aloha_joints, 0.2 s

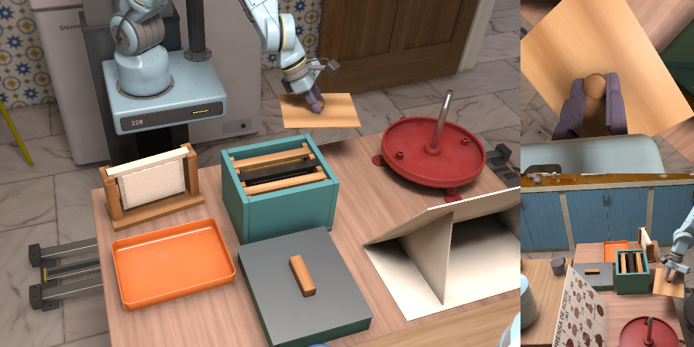R joints -34 25 2 114 35 12 126, 488 346 161, 35 42 -84, 78 -63 1, 23. Torso joints 483. Base. Camera 1419 -116 878, -70 25 -67, 31 95 2
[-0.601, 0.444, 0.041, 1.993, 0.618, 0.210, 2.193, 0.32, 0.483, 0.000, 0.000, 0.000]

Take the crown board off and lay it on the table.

[-0.554, 0.559, 0.157, 1.986, 0.708, 0.053, 2.189, 0.19, 0.483, 0.000, 0.000, 0.000]
